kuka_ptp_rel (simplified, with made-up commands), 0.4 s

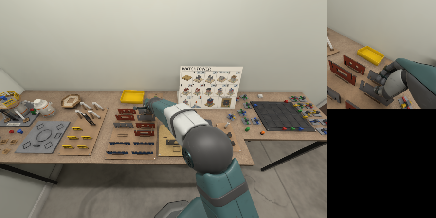R joints -76 47 80 12 31, 199 705 103, -27 21 -94, 61 79 0, 14, tips 15 32 124, 24 61 125, 7 62 125. Torso joints 643. Base. Head 52 50. Camera -14 234 732, 39 51 -77, 79 -61 0

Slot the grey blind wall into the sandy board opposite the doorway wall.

PTP_REL {A1 0.06, A2 0.03, A3 -0.14, A4 0.13, A5 0.00}
SET_base({forward 0.9, left 0.0, turn_left -0.22})
